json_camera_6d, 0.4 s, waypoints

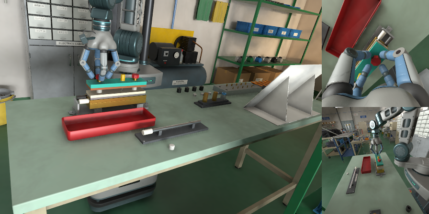R -227 -123 841, -14 91 40, -41 -42 81, 39, tips 0 -29 157, 29 0 157, 0 29 158, -29 0 157. Base. Camera 404, 14 -91 -40
{"arm": {"position": [-0.227, -0.123, 0.841], "rotation": [-0.901, 0.052, -0.431, -0.412, -0.417, 0.810], "gripper": 0.039, "thumb": [0.000, -0.029, 0.157], "index": [0.029, 0.000, 0.157], "middle": [0.000, 0.029, 0.158], "ring": [-0.029, 0.000, 0.157]}, "base": [0.000, 0.000, 0.000]}

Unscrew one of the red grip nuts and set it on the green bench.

{"arm": {"position": [-0.227, -0.123, 0.841], "rotation": [-0.921, 0.032, -0.388, -0.365, -0.418, 0.832], "gripper": 0.039, "thumb": [0.000, -0.029, 0.157], "index": [0.029, 0.000, 0.158], "middle": [0.000, 0.029, 0.158], "ring": [-0.030, 0.000, 0.157]}, "base": [0.000, 0.000, 0.000]}
